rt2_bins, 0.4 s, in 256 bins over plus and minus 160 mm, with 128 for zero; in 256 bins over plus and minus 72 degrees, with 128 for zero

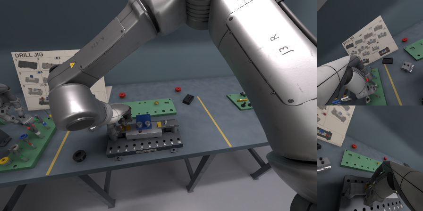R 450 85 93, 2 -2 -100, 86 -50 3, 6, tips 17 35 123, 18 67 124, 7 47 72, -11 45 64. L 462 380 192, 0 0 -100, -97 -23 0, 6, tips 16 -34 134, 17 -67 135, 7 -47 80, -11 -43 71. Base. Head -9 41. Camera 137 -10 464, 74 -12 -66, -16 -99 0

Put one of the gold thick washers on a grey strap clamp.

0 128 128 128 128 128 128 235 127 123 129 127 132 130 128 128 127 128 128 128 128 128 128 128 128 128 239 128 128 128 128 128 128 128 128 128 128 128 128 128 128 128 128 128
